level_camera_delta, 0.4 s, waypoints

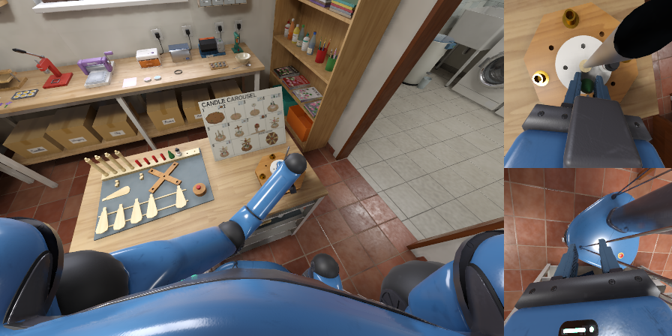R 217 801 -25, -2 94 -34, -80 -22 -56, 40. L 152 655 445, 2 89 46, 100 2 -9, 26. Base. Camera 1498, 0 82 58, 100 0 0

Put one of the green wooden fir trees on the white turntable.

R500500500500500500500 L503500501500492500513 B500500500
